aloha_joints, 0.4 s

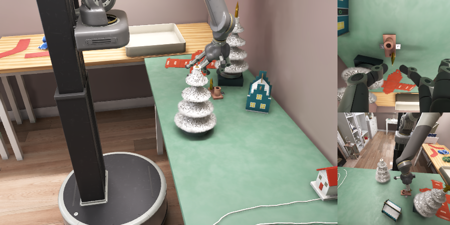R joints -18 53 -27 111 57 51 107, 554 52 134, 2 33 -94, -100 4 0, 30, tips 0 -28 176, 30 121 160, 0 26 178, -30 123 159. Torso joints 899. Camera 147 -1252 793, 12 83 -55, 99 -15 -2
[-0.318, 0.926, -0.472, 1.935, 0.999, 0.889, 1.868, 0.20, 0.000, -0.028, 0.176, 0.030, 0.121, 0.160, 0.000, 0.026, 0.178, -0.030, 0.123, 0.159, 0.899]

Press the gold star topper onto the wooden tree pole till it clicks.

[-0.309, 0.970, -0.442, 1.919, 1.063, 0.866, 1.857, 0.20, 0.000, -0.028, 0.176, 0.030, 0.126, 0.156, 0.000, 0.026, 0.178, -0.030, 0.125, 0.156, 0.899]
